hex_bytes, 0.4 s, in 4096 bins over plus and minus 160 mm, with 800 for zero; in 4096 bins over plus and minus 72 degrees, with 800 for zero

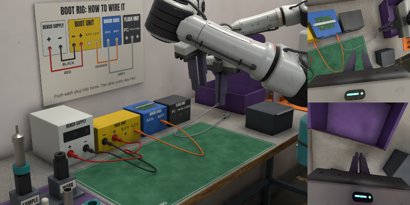R 247 435 1417, 0 100 0, 80 0 -61, 6. L 142 315 1210, 14 94 30, 76 -30 58, 23. Base. Camera 485, 0 29 96, 100 1 0

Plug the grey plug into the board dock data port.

7A580733085E7F5763FFF949BE771155E74A785D2F800800800
